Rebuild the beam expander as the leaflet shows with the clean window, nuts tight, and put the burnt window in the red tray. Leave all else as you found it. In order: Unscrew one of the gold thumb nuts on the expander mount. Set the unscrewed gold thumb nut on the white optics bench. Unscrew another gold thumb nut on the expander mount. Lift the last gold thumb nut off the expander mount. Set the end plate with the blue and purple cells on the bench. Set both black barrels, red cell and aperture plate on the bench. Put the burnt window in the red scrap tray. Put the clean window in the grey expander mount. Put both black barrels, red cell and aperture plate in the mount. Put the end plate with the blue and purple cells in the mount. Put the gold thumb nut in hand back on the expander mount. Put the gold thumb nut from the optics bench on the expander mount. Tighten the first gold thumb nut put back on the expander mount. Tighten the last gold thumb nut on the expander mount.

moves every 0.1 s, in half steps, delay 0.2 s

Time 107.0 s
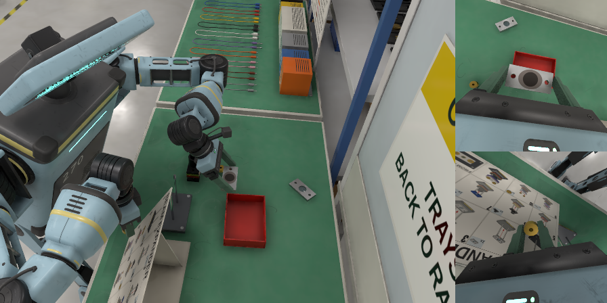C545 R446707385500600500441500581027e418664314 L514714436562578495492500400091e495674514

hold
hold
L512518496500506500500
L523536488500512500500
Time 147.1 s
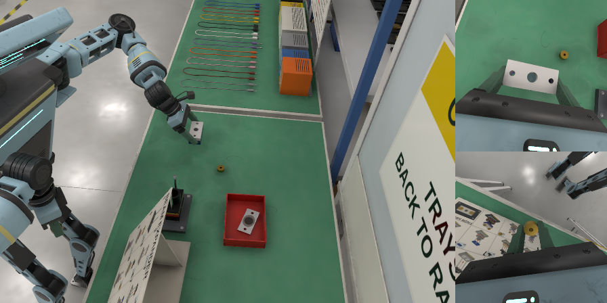C545 R402707384500600500442500581027e374664313 L481736510561579496493500400092e410673575

L486422423e557478464
L485426428
L488438443
L492456460
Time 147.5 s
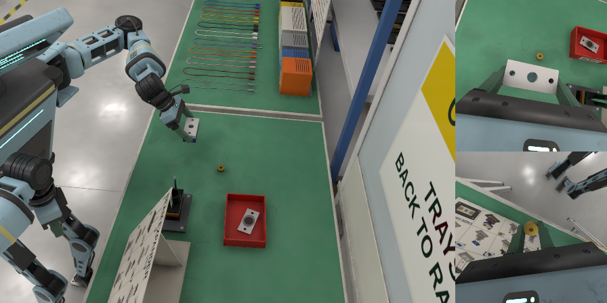C545 R402708384500600500442500581027e374664313 L479720493561579495492500400092e422669567

L496480479
hold
L500498500500502500500
hold
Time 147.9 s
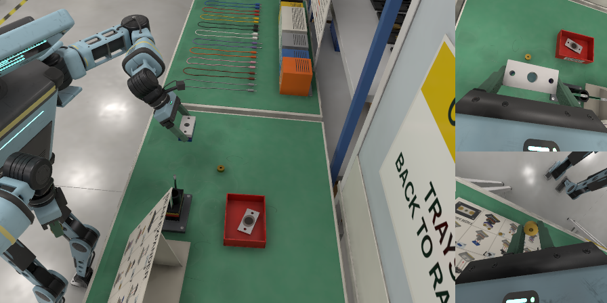C545 R402707384500600500442500581027e374664313 L477712486561579495493500400092e426667564

hold
hold
L496500479
L492500455
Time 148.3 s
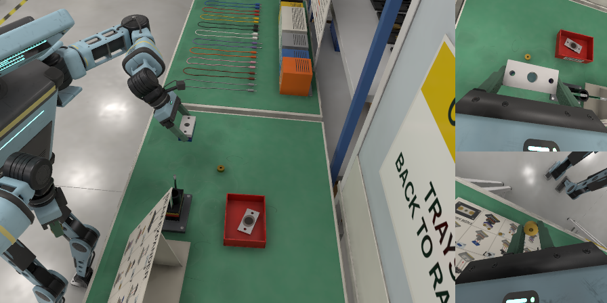C545 R402707384500600500442500581027e374664313 L477712486561579495492500400092e426667564

L488498427
L486498407
L483498396
L481498395
